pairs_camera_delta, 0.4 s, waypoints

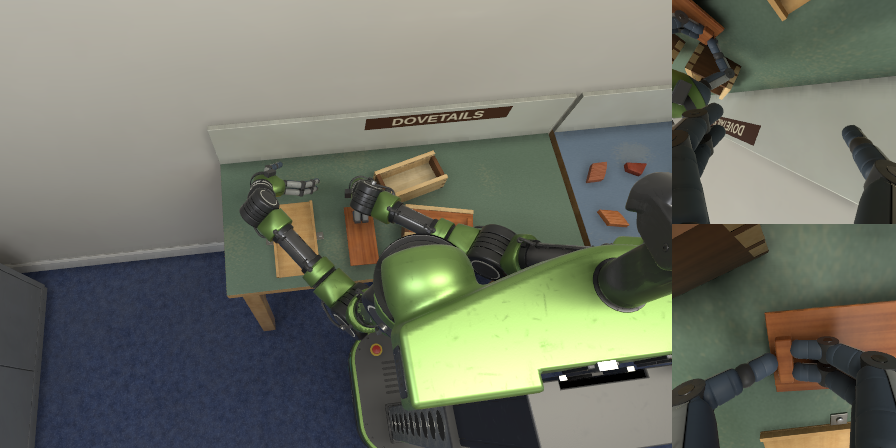R 67 -43 1521, -3 39 92, 10 92 -39, 10, tips 0 -14 129, 12 14 130, -12 14 129. L -113 -138 1415, 57 -30 76, -79 -47 41, 117, tips 0 67 145, 12 -66 147, -12 -66 146. Base. Camera 2256, 3 -36 -93

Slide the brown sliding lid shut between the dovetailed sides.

R: position x=+76 y=-82 z=-111 rotation rx=+0.0 ry=+4.5 rz=+10.7 grip=-10 thumb thumb_x=+0 thumb_y=+19 thumb_z=-14 index index_x=+0 index_y=-15 index_z=-8 middle middle_x=+0 middle_y=-14 middle_z=-7 | L: position x=+139 y=+4 z=+29 rotation rx=-1.9 ry=-4.8 rz=+20.1 grip=-1 thumb thumb_x=+0 thumb_y=+0 thumb_z=+0 index index_x=+0 index_y=+0 index_z=+0 middle middle_x=+0 middle_y=+1 middle_z=+0 | base forward=+0 left=+0 turn_left=+0.0
